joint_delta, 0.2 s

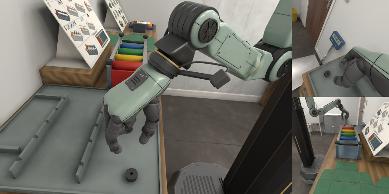R joints -29 0 116 -1 -79 1, 495 251 973, 0 -1 -100, 88 47 -1, 24, tips 19 26 149, 20 86 150, 8 53 89, -13 49 80. Torso joints 781. Base. Camera 485 516 1268, -4 -83 -55, -100 0 8

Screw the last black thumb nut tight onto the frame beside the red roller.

R490489451500563508499t500500500i500500500m500500500r500500500 B500500500
